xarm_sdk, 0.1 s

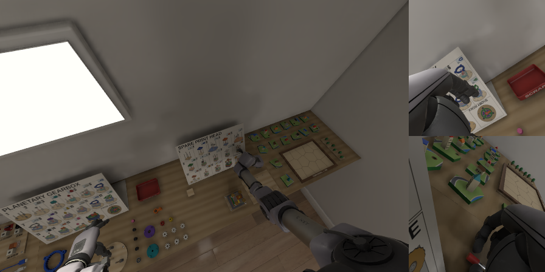R 396 -501 0, 0 0 -100, -14 -99 0, 5, tips 15 32 109, 22 61 110, 5 44 74, -11 40 66, -27 37 59. L 369 319 271, 0 0 -100, -100 0 0, 96, tips 15 12 123, 26 -105 124, 5 -106 125, -16 -106 122, -40 -102 103. Base. Head -28 58. Camera 221 -32 961, 47 -25 -85, -47 -88 0
right.set_servo_cartesian([396.4, -501.4, -0.2, 179.9, 0.0, -8.3])
right.set_gripper_position(46)
right.move_thumb(15.1, 32.0, 108.7)
right.move_index(22.1, 60.9, 110.0)
right.move_middle(5.0, 43.6, 74.0)
right.move_ring(-11.3, 39.7, 65.7)
right.move_little(-27.0, 37.4, 59.4)
left.set_servo_cartesian([369.2, 319.4, 270.8, -180.0, 0.0, -90.0])
left.set_gripper_position(850)
left.move_thumb(15.0, 12.0, 123.1)
left.move_index(25.9, -105.4, 124.4)
left.move_middle(5.0, -106.2, 125.3)
left.move_ring(-16.1, -106.3, 121.7)
left.move_little(-39.7, -102.0, 103.2)
base.move(0.0, 0.0, 0.0)
head.move(-28.0, 58.0)

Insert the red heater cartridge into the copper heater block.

right.set_servo_cartesian([396.1, -501.5, -0.2, 179.8, 0.0, -8.3])
right.set_gripper_position(37)
right.move_thumb(15.1, 33.0, 108.7)
right.move_index(21.5, 60.1, 109.9)
right.move_middle(5.0, 43.6, 74.1)
right.move_ring(-11.5, 39.7, 65.8)
right.move_little(-27.3, 37.3, 59.0)
left.set_servo_cartesian([369.3, 319.5, 270.8, -180.0, 0.0, -90.0])
